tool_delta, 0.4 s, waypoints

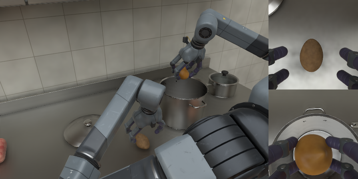R 225 440 910, -19 91 38, 93 4 37, 46, tips 23 -35 176, 22 30 175, -22 36 175, -22 -30 175. L 26 602 674, -10 93 36, 91 -6 41, 89, tips 22 54 176, 22 -54 176, -22 -54 176, -22 54 176. Camera 699, -1 50 86, 100 2 0

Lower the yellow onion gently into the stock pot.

R466501528499483500486t500515496i501481494m501479494r501517495 L489496547500500500483t500490499i500508500m500508500r500492500
